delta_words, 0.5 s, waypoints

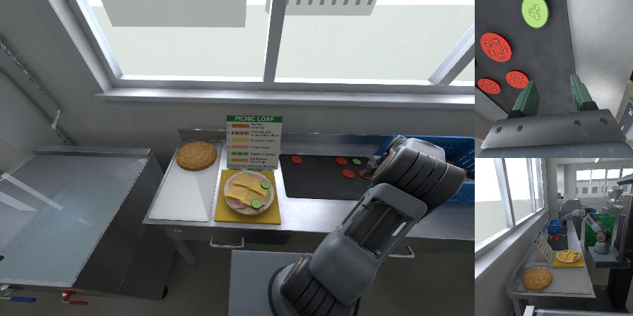R 570 558 406, 0 100 0, -13 0 -99, 55. Base. Camera 648, 0 72 70, 100 0 0

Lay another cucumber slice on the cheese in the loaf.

R right 120 down 1 near 2 ccw 4 B500500500
